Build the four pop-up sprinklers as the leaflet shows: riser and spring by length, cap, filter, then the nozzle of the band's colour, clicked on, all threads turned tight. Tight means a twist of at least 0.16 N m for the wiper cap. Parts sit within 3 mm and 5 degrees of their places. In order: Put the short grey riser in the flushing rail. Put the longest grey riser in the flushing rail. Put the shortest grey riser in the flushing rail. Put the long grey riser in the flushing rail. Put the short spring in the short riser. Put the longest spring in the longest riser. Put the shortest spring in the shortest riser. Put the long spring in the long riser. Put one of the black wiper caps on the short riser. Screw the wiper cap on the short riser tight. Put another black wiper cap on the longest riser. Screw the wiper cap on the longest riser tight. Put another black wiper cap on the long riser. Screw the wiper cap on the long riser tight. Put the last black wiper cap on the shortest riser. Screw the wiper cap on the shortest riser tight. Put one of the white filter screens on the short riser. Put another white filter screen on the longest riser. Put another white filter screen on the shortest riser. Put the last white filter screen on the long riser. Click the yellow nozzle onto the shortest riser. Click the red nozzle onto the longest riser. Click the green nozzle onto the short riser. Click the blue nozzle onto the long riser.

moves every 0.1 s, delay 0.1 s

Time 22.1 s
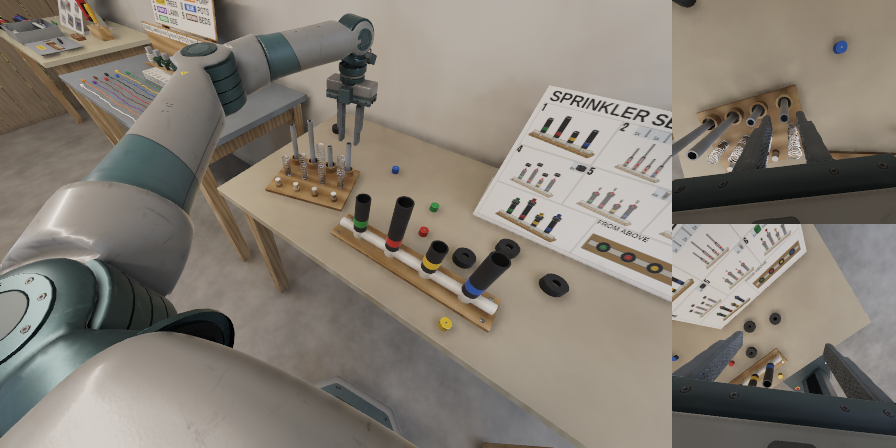C550 R641537308500600500509500400128e637483223 L511605422499600500588501452040e444541369

L499512499
hold
hold
hold
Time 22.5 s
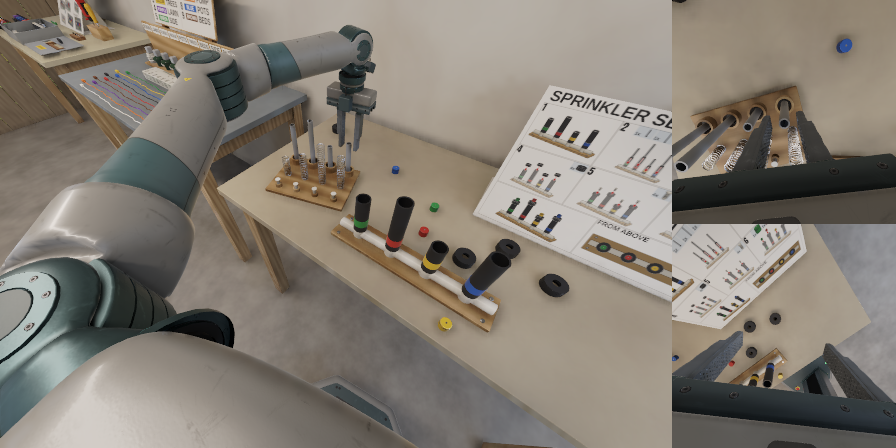C550 R641538308500600500509500400128e637483223 L511610422499600500588501452040e444544369

L500499499500500499460
hold
hold
hold
L499497499
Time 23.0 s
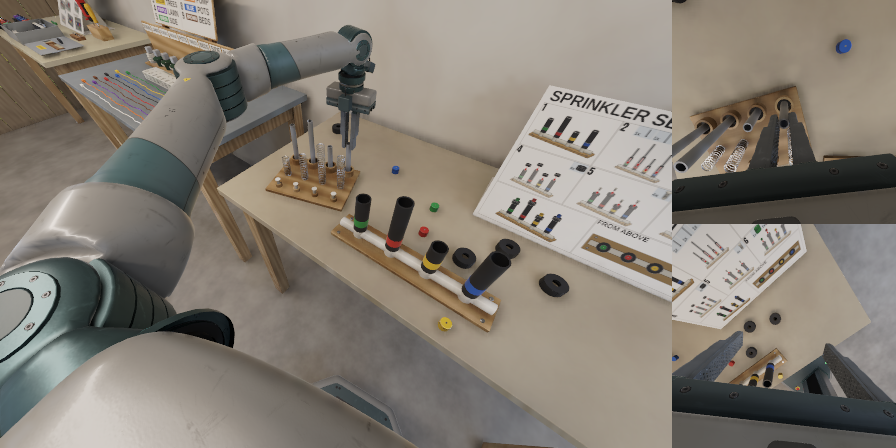C550 R642537308500600500509500400128e637483223 L511610422500600500588500452016e444544369

L499486499
L499471498
L500454497e507476499
L500443494
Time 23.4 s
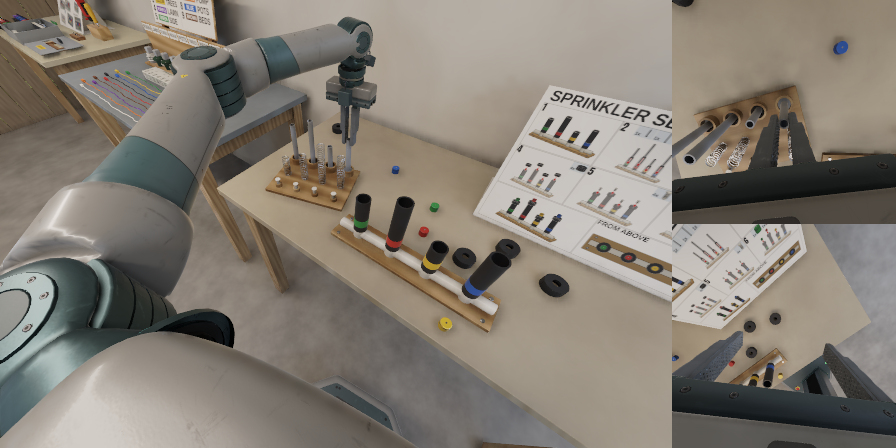C550 R641538308500600500509500400128e637483223 L511604422500600500588500452016e444542369

L501437487
L502438478
L503447465
L504457453e488478495
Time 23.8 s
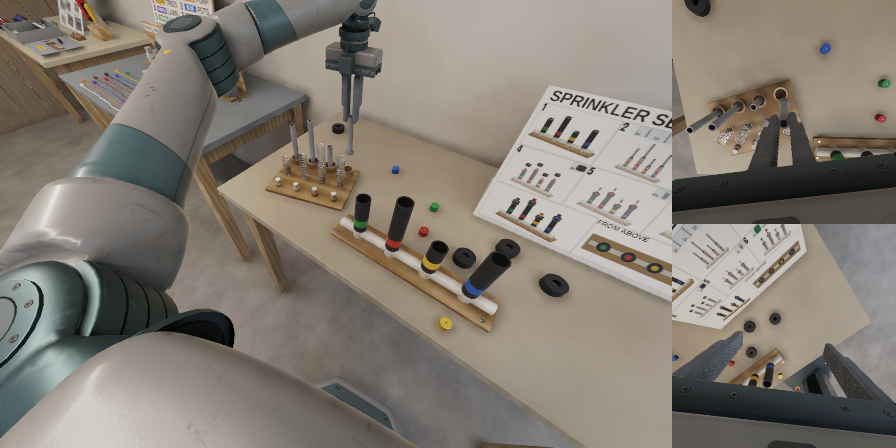C550 R641538308500600500509500400128e637483223 L512581416500600501588500452016e442530367

L505468443
L505477437
L505486434
L506492433
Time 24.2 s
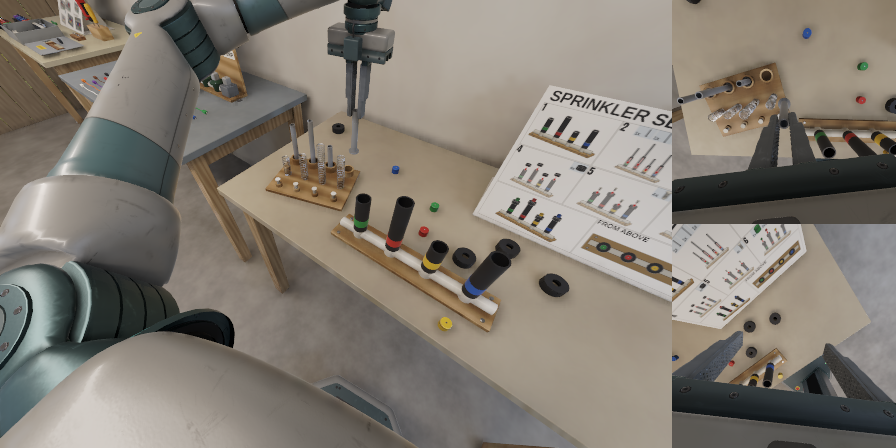C550 R642537308500600500509500400128e637483223 L513573399500600502588501452016e437525366

L506496432
L507498432e497494498
L506500433
L506501435
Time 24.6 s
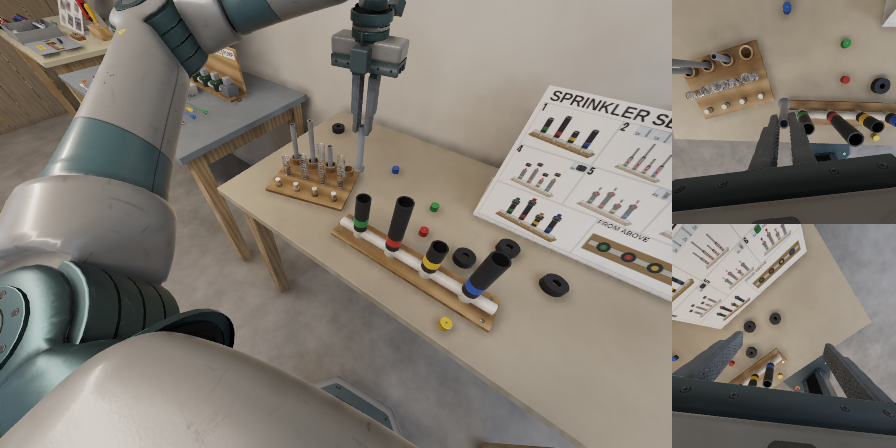C550 R642537308500600500509500400128e637483223 L515571376500600501588501452016e433524365

L505502445
L504502458
L502502474
hold
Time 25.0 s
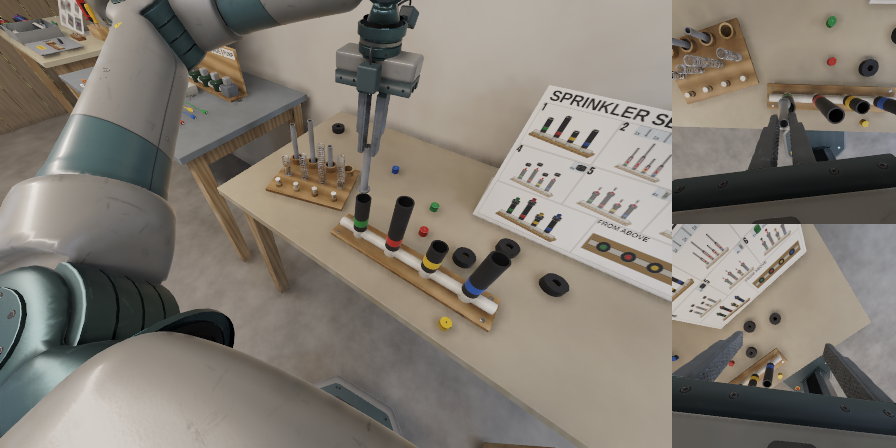C550 R642537308500600500509500400128e637483224 L517572359500600501588500452016e434522365

hold
hold
R499499499
hold
hold
hold
L500500499
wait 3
L498503497
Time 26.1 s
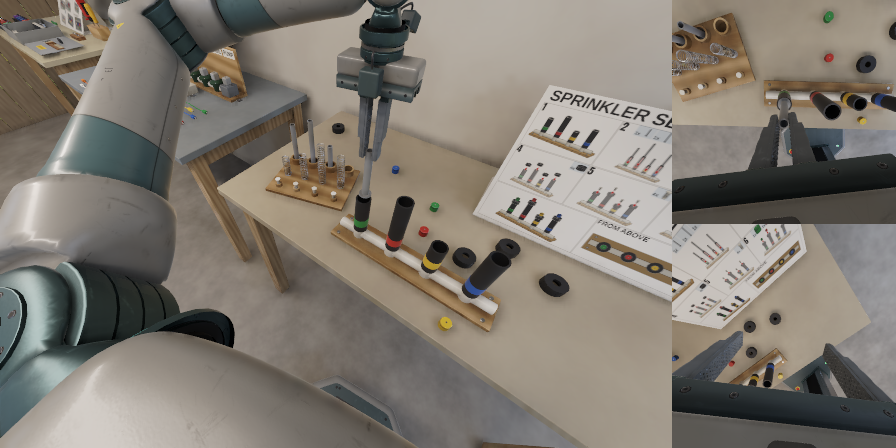C550 R642537308500600500509500400128e637483224 L517573357500600500588500452016e434522365

L497507495
L497509496
L498508497
L499505499
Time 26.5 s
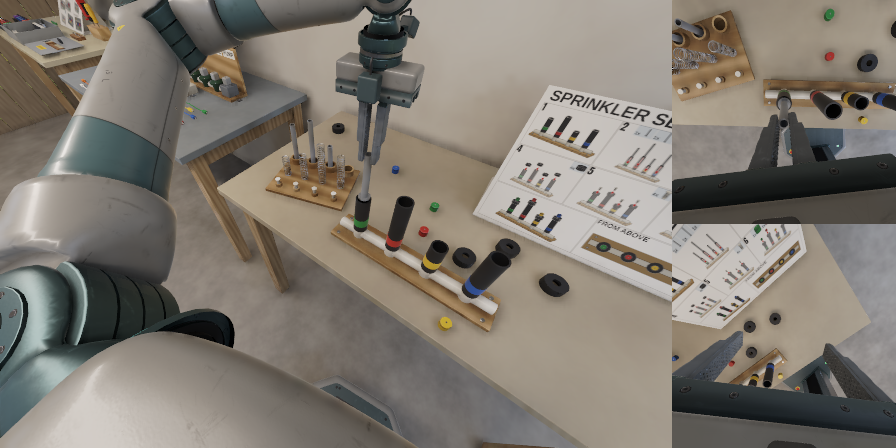C550 R642537308500600500509500400128e637483224 L517574356500600500588500452016e434523365

hold
hold
hold
L499509499
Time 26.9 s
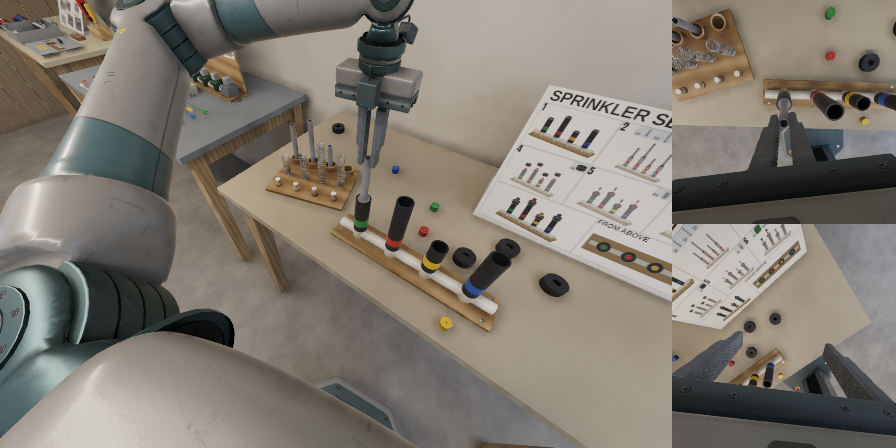C550 R642537308500600500509500400128e637483224 L517576356500600500588500452016e434524365

L499519499
L499531499
L499538499e499520504
L499542499e498522504
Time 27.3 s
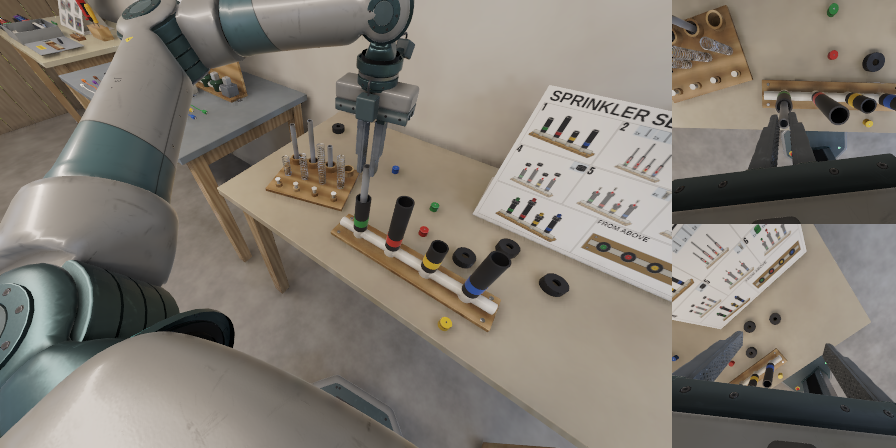C550 R642537308500600500509500400128e637483224 L517583356500600500588500452016e433527366

L499541499e500520503
L499535499
L499527499
L499515499
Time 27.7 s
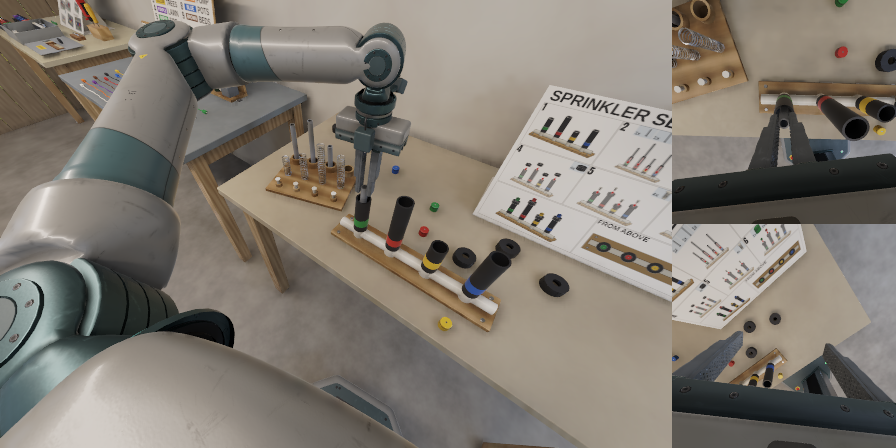C550 R642537308500600500509500400128e637483224 L517597356500600500588500452016e433533367

L499507499
hold
hold
hold
L499499499500500500520
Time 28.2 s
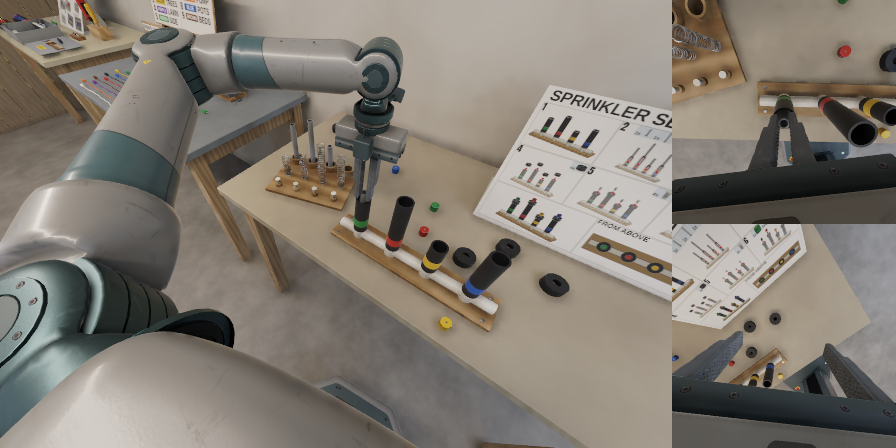C550 R642537308500600500509500400128e637483224 L517600356500600500588500452016e432536367

hold
hold
hold
L500493500
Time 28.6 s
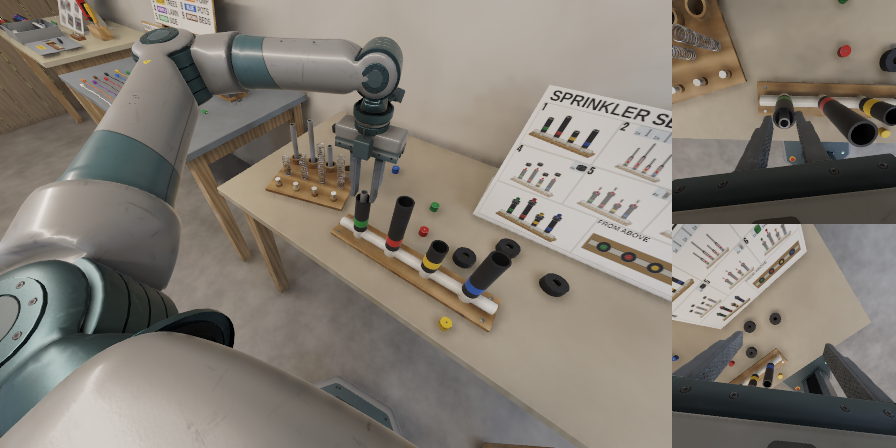C550 R642537308500600500509500400128e637483224 L517600356500600500588500452036e432536367

L500483500
L497477505
L492479513
L485485527500500500504
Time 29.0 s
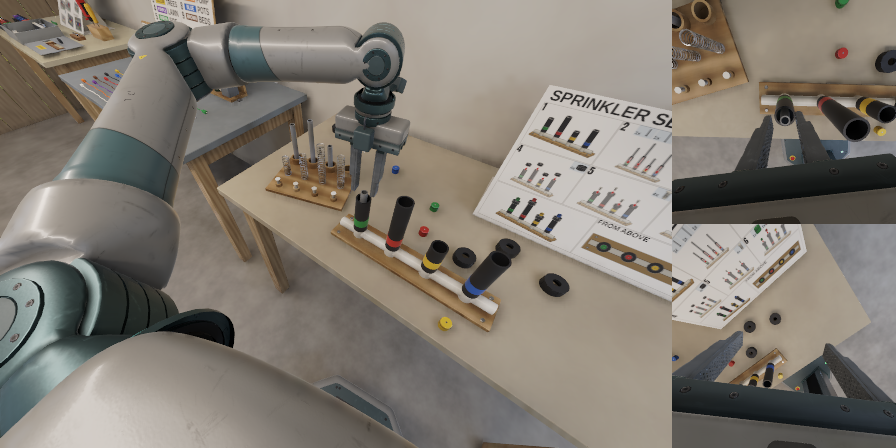C550 R642537308500600500509500400128e637483224 L516595357500600500588500452036e432534367

L479489542
L474491553
L472493557
L471494558e483501496
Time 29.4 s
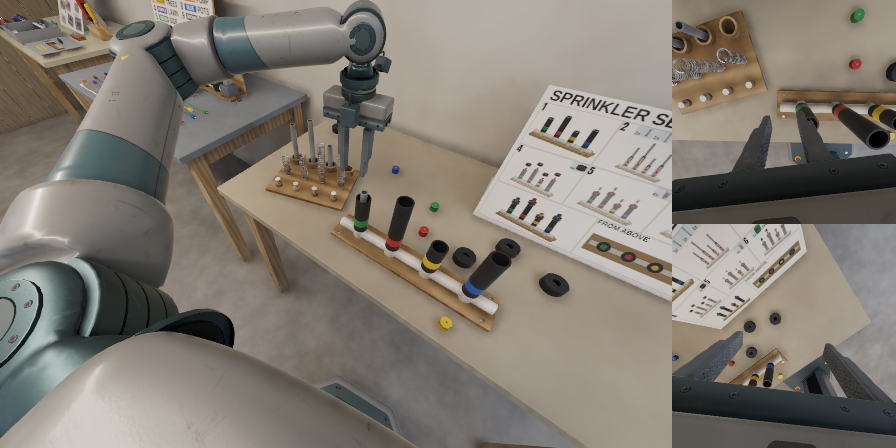C550 R642537308500600500509500400128e637483224 L510591372500600500588499452040e426533366

L471495559e488500497
L471495559e492500498
L472496559e496501499
L471497559
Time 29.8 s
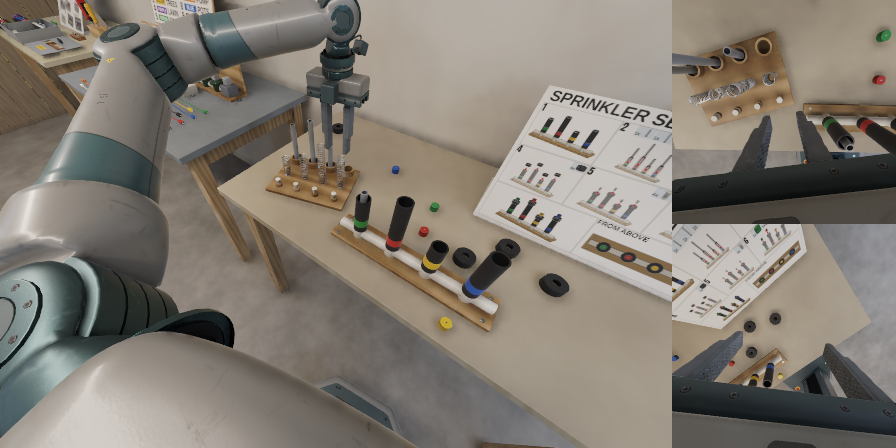C550 R642537308500600500509500400128e637483224 L500590392500600499588499452040e421534365

L471498560
L471498559
L472498559
L473499558
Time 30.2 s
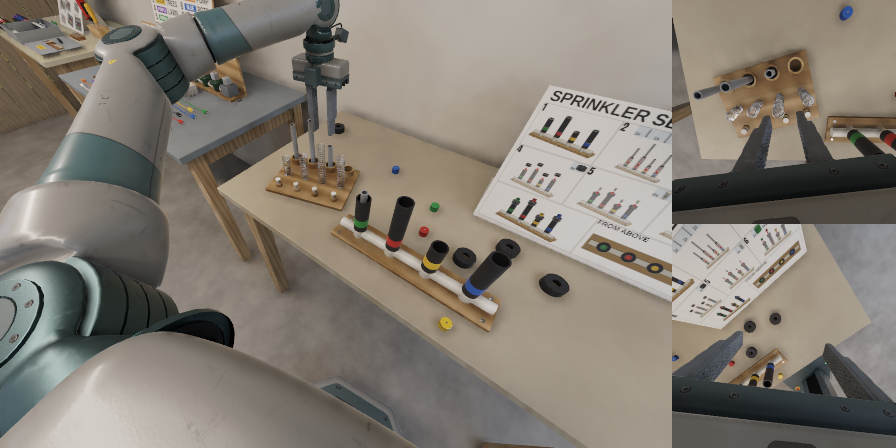C550 R642537308500600500509500400128e637483223 L491589413500600499588499452040e421535365

L474501555
L478504546
L484508532
L492514518e511504502
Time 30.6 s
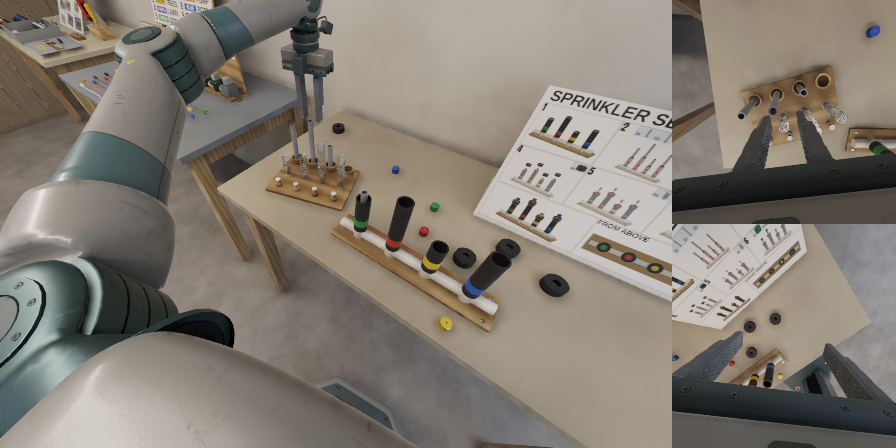C550 R642537308500600500509500400128e637483223 L482590431501600499588499452040e427535366

L496520508
L499519502
L500513499
hold
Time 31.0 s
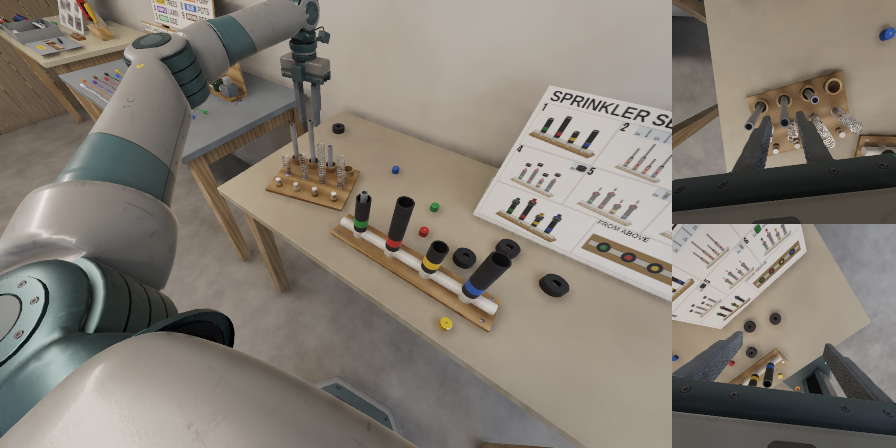C550 R642537308500600500509500400128e637483223 L481596434500600500588500452040e429537367

hold
hold
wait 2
L500499499500500500460
hold
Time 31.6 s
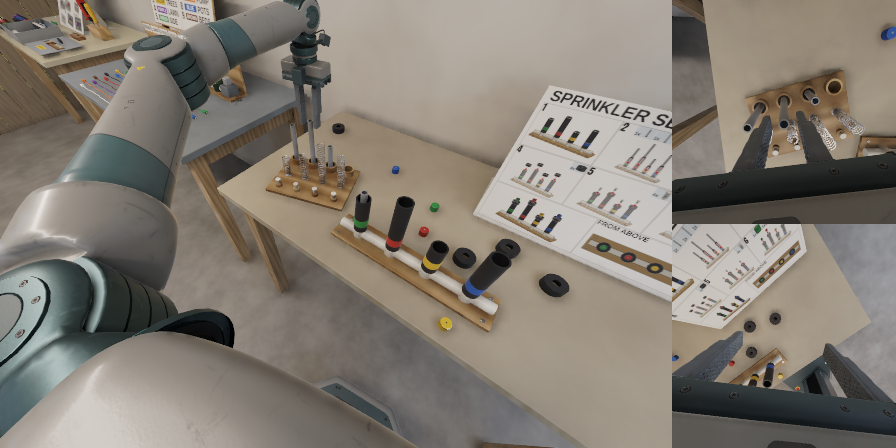C550 R642537308500600500509500400128e637483223 L481597434500600500588500452040e428538367

hold
hold
L499492499
L499479499
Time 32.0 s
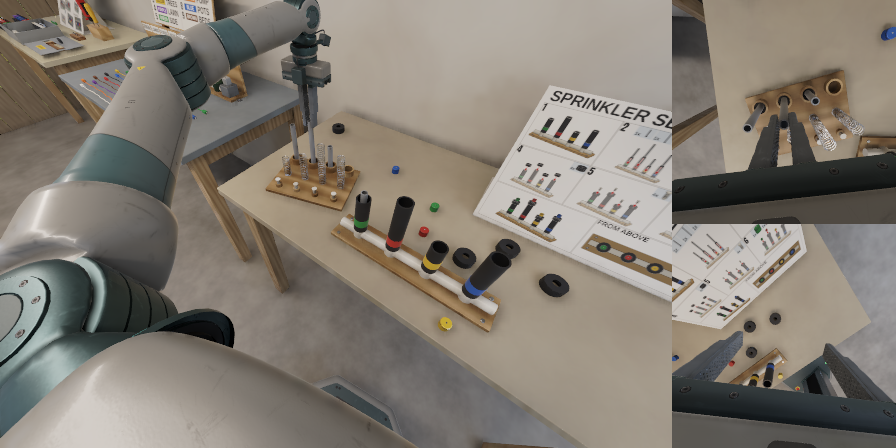C550 R642537308500600500509500400128e637483223 L481597434500600500588500452016e428538367

L501463498
L504449495
L511443490
L520444482e516471497
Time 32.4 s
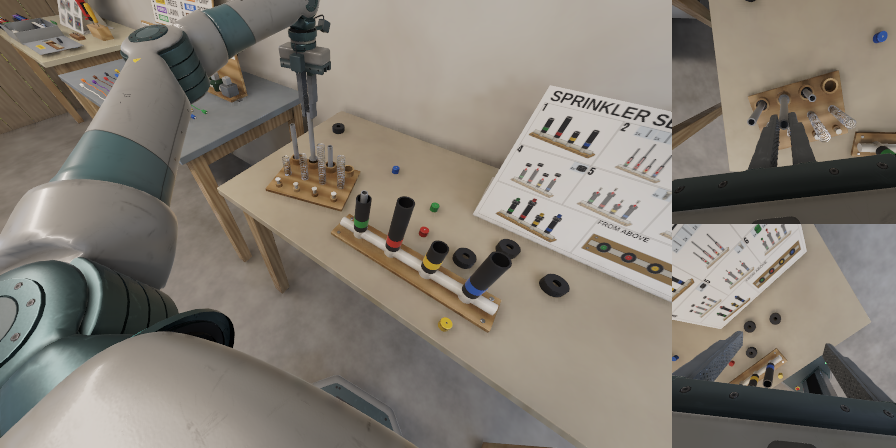C550 R642537308500600500509500400128e637483223 L481587434500600500588500452016e430534366

L529450474
L535456467
L539462462
L540466459e515478496
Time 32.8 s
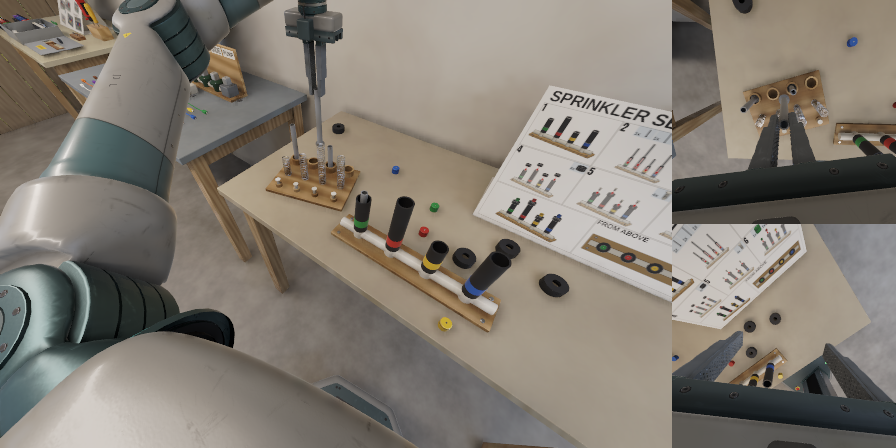C550 R642538308500600500509500400128e637483223 L490570427500600500588500452016e434524365

L541470456e516475495
L540472453e515471493
L539475451e514472492
L538478449e515475493
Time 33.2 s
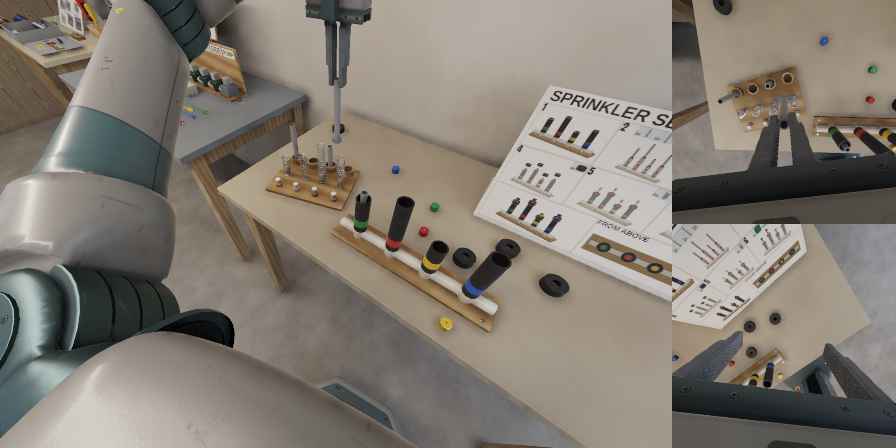C550 R642537308500600500509500400128e637483223 L503559412500600501588501452016e437516364

L536480447
L535482446
L533483444
L531485443
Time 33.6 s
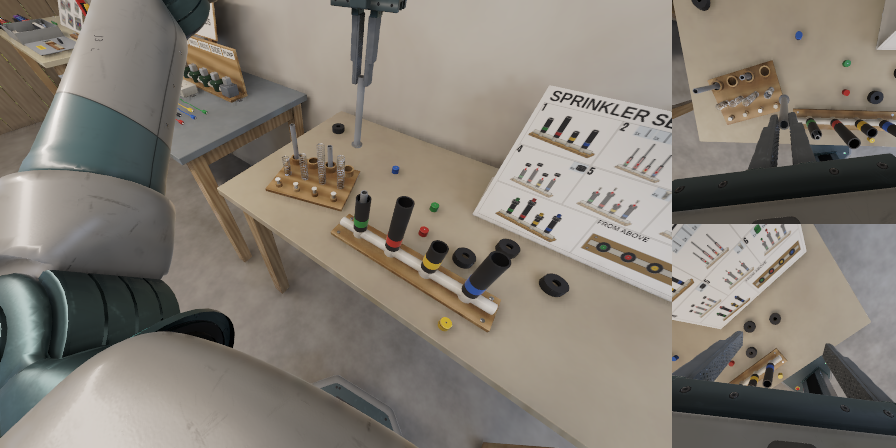C550 R642537308500600500509500400128e637483224 L516552395500600501588501452016e441508361

L529486441e517485494
L527487440e517484493
L525489438e517484493
L522491438e516485493
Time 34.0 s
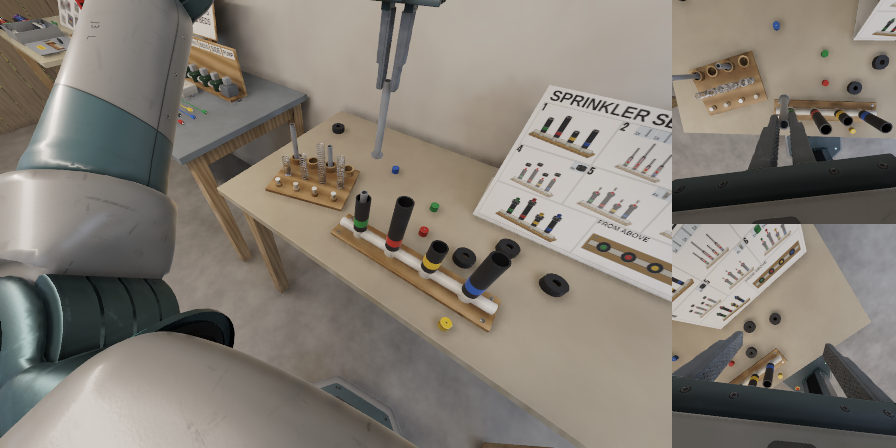C550 R642537308500600500509500400128e637483224 L527547375500600501588501452016e446503359

L520494437
L518497438
L514501444
L510505456
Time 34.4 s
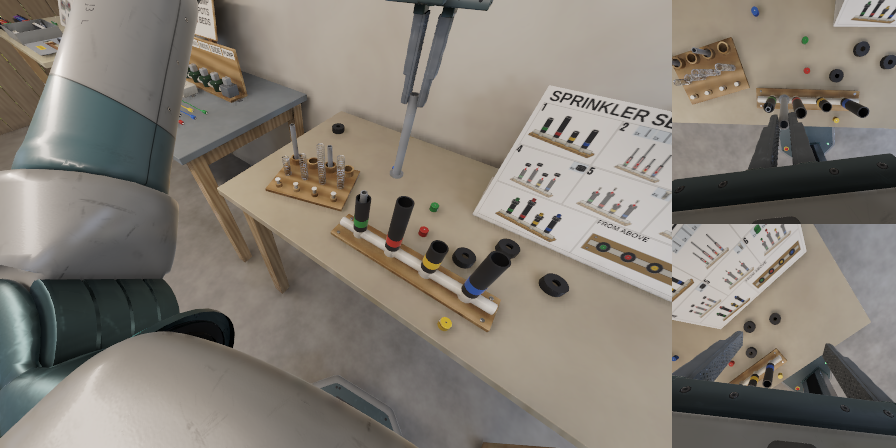C550 R642538308500600500509500400128e637483224 L535545352500600501588501452016e453496356

L505506471
L502505485
hold
hold
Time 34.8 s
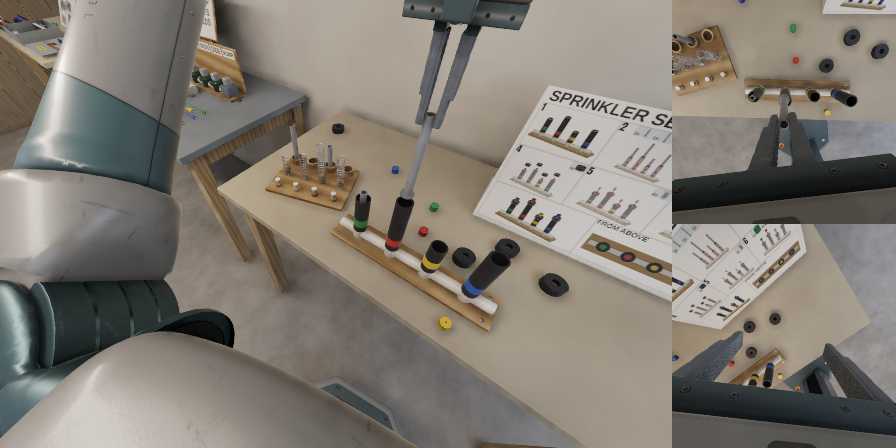C550 R642538308500600500509500400128e637483224 L537547342500600500588500452016e455496356

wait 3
L498499500
hold
hold
L498499500
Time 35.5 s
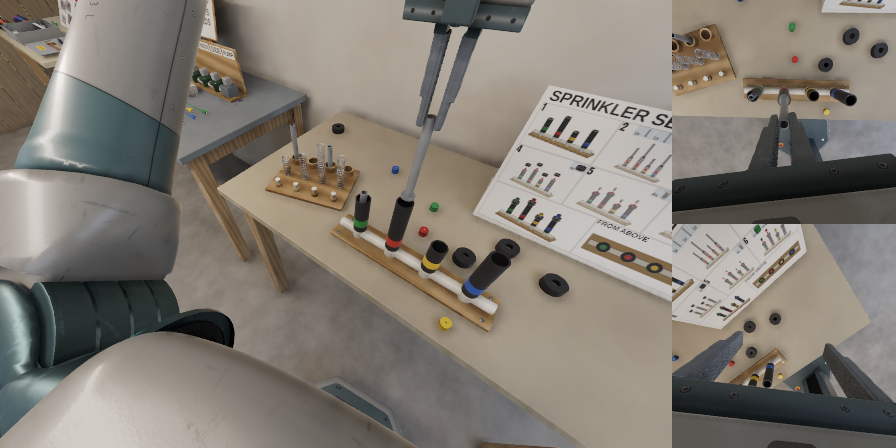C550 R642538308500600500509500400128e637483224 L537547342500600500588500452016e455496356

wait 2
L497503497
L496507495
L496510495
L497509497
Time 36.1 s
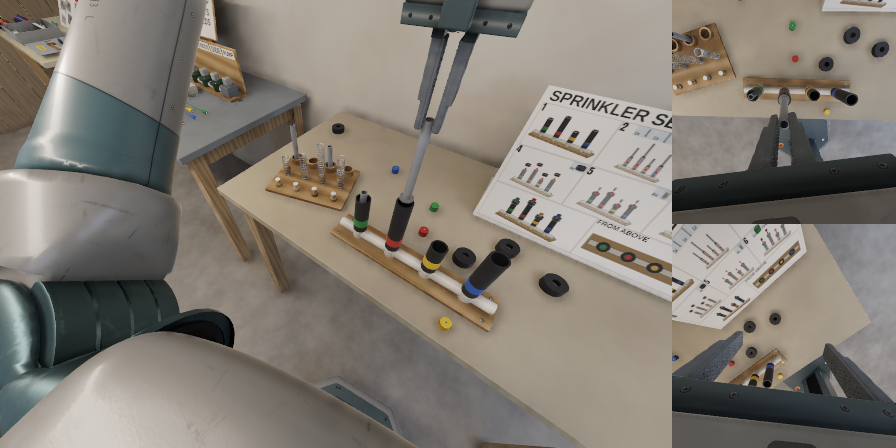C550 R642538308500600500509500400128e637483224 L536549341500600500588500452016e454496356

hold
L499502499
hold
hold
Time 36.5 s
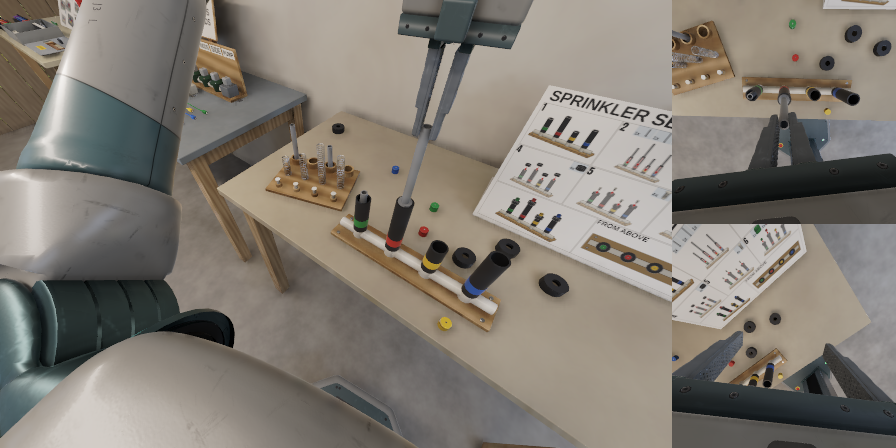C550 R642538308500600500509500400128e637483224 L536551341500600500588500452016e454498357

hold
L499511499
L499523499
L498537500e500518509
L498544500e500520510
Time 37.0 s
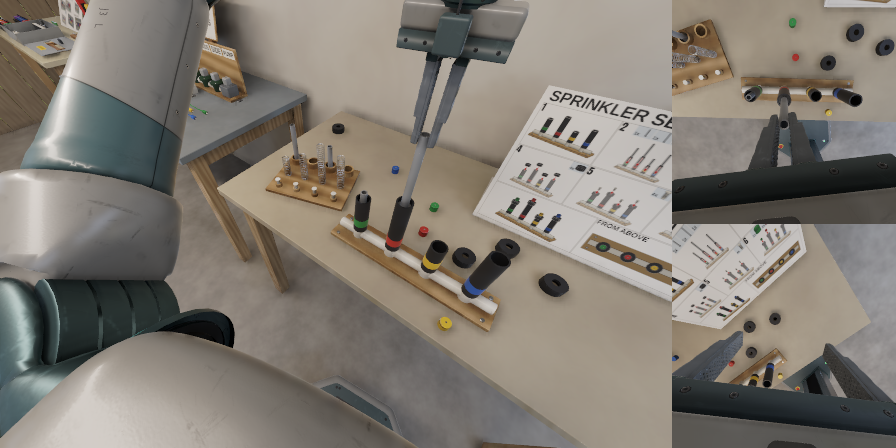C550 R642537308500600500509500400128e637483224 L536556341500600500588500452016e454499358

L498548499
L499549499
L499548499
L499547499
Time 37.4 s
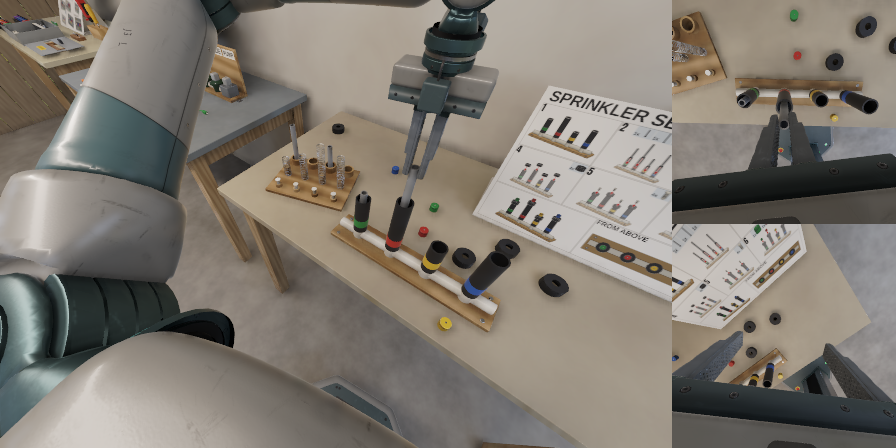C550 R642538308500600500509500400128e637483224 L536573341500600500588500452016e454506361

L498541499
L499532499
L498519499
L499508499
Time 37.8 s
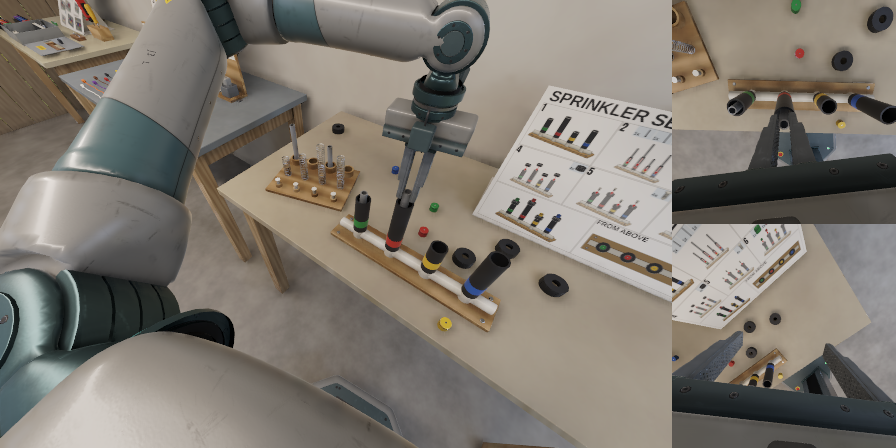C550 R642538308500600500509500400128e637483224 L536586341500600500588500452016e454515364

hold
hold
hold
L499499500500500500520
hold
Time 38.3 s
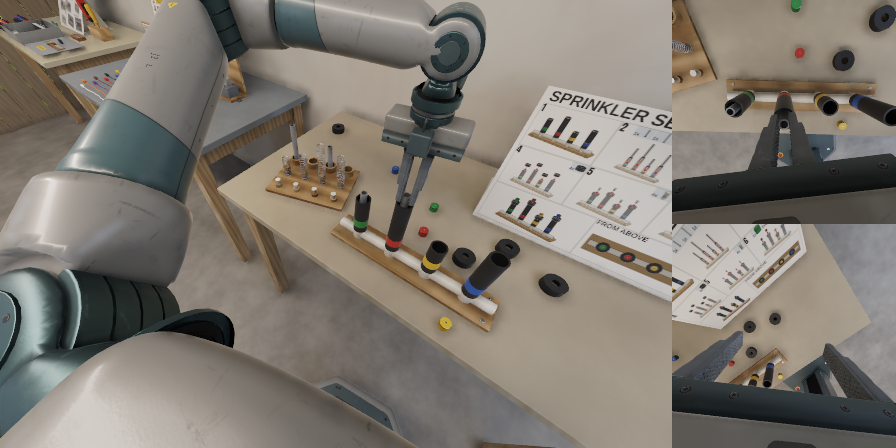C550 R642538308500600500509500400128e637483224 L536588341500600500588500452016e455516364

hold
hold
L499494499
L499483499e500489496
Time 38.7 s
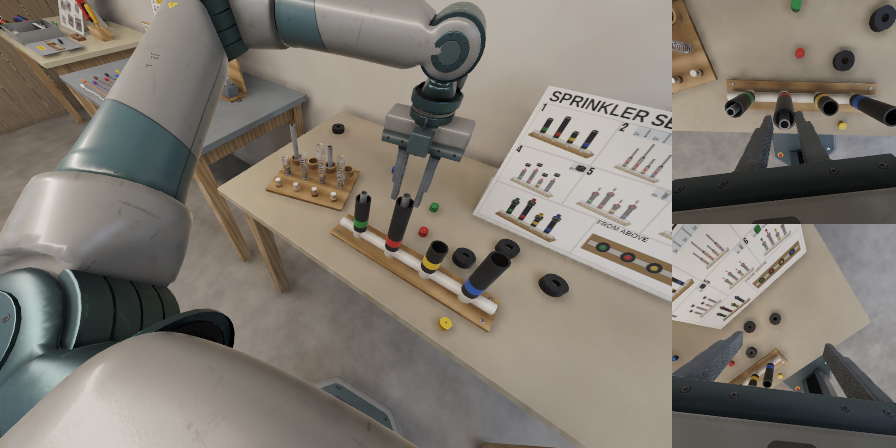C550 R642538308500600500509500400128e637483224 L536588341500600500588500452036e455516364

L497477504
L493478512
L486485525500500500504
L479494540
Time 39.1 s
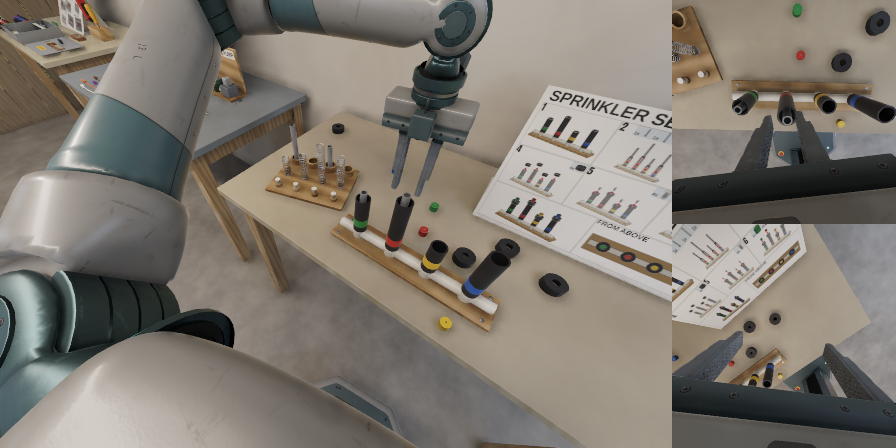C550 R642537308500600500509500400128e637483224 L535581343500600500588500452036e453512363

L474501551
L471506557
L470509559
L471510559e474515502
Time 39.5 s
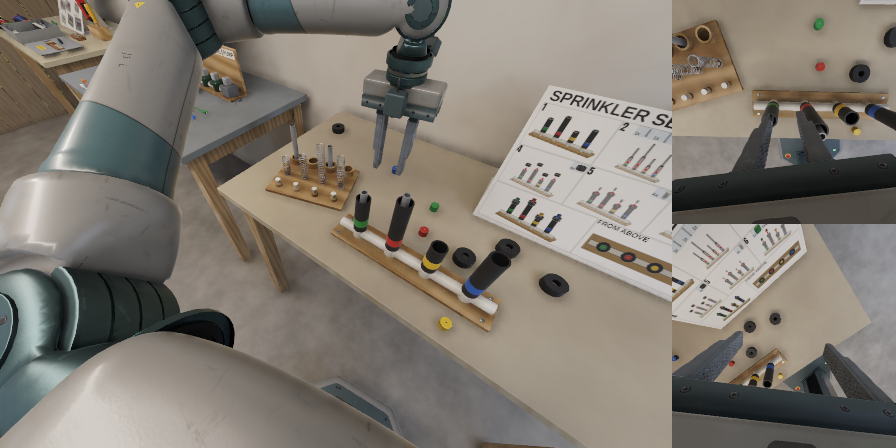C550 R642537308500600500509500400128e637483224 L527581360500600499588500452040e444516364

L471512559e479515502
L471513559e481513501
L471515559
L471516559
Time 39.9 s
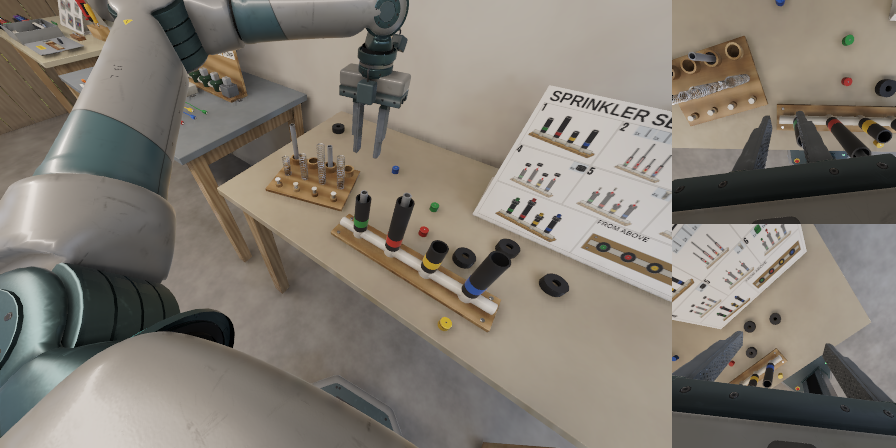C550 R642537308500600500509500400128e637483224 L518586381500600499588500452040e435521365

L471518558
L472519558
L473521556
L473522556e505515504
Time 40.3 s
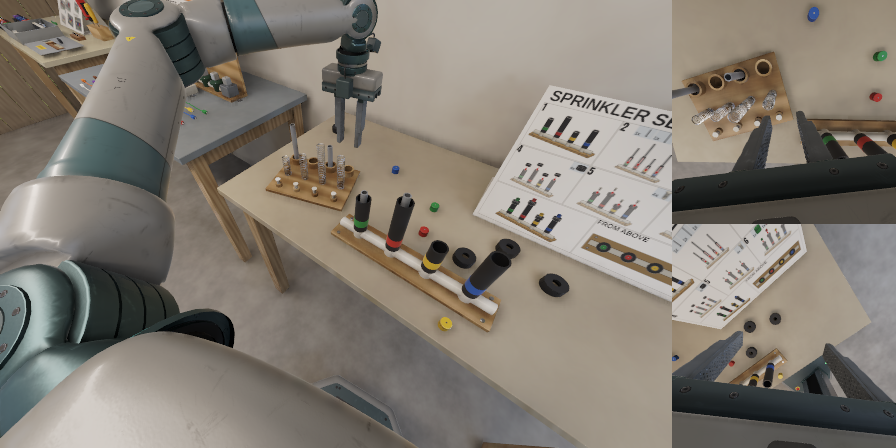C550 R642537308500600500509500400128e637483223 L508592401500600499588499452040e431527366

L473525555e508515504
L474527554
L478532547
L483535536
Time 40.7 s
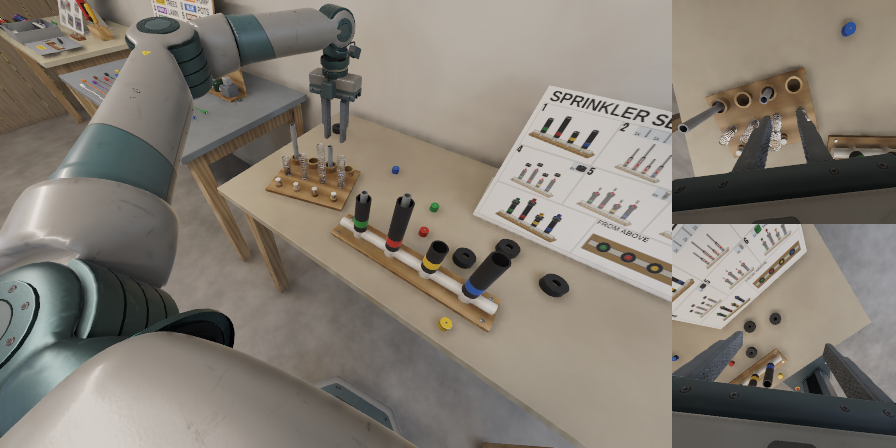C550 R642538308500600500509500400128e637483223 L499601420500600499588499452040e432532367

L490536522
L495534510
L499526503
hold
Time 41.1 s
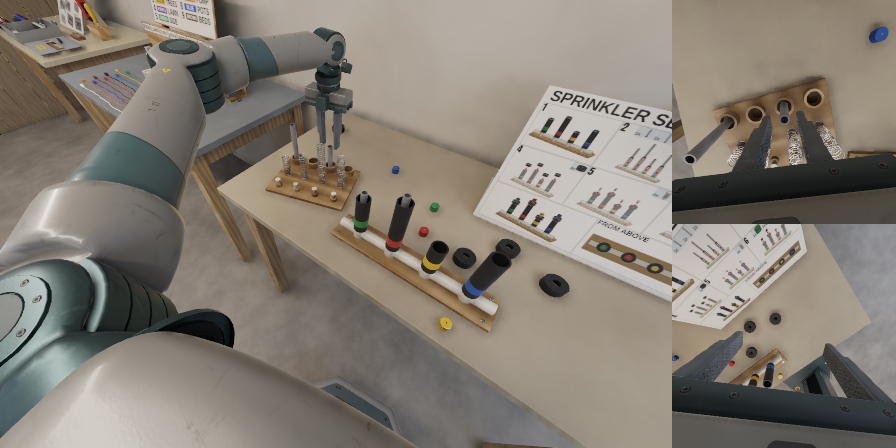C550 R642538308500600500509500400128e637483223 L495613428500600499588500452040e435540368

L500505499
hold
hold
hold
hold
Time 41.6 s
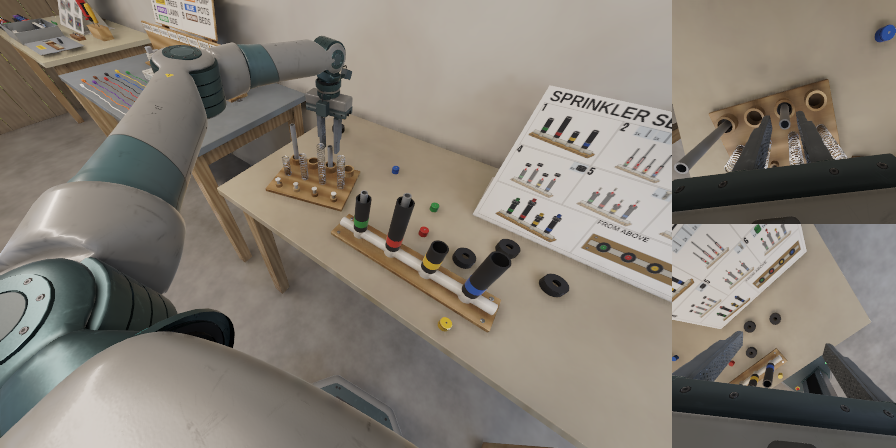C550 R642538308500600500509500400128e637483223 L496616428500600500588500452040e435542368

hold
L500498498
hold
hold
L500499499
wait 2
L500499499500500500460
hold
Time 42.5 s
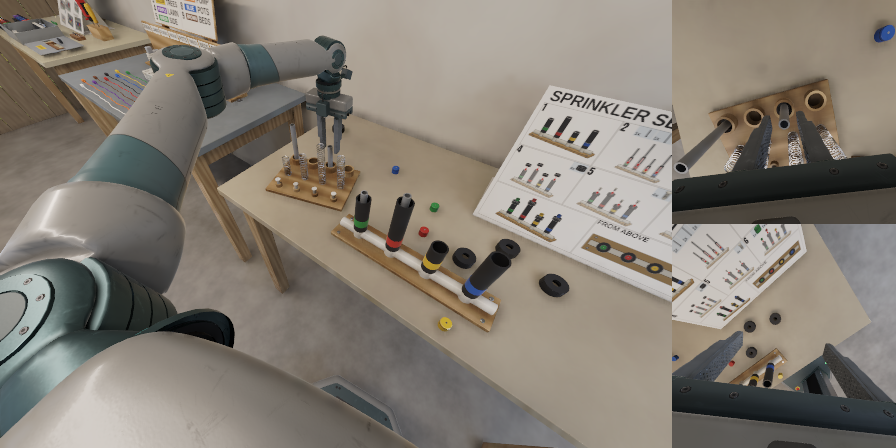C550 R642538308500600500509500400128e637483223 L496616428500600500588500452040e435542368

hold
hold
L500491499
L500478499e504488499
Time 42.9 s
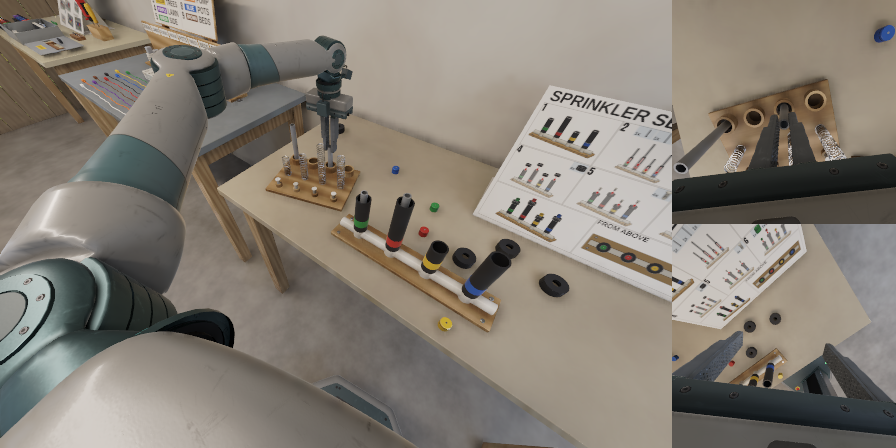C550 R642538308500600500509500400128e637483223 L496616428500600500588500452016e435542368

L501467498
L503464495
L511468488
L523475478
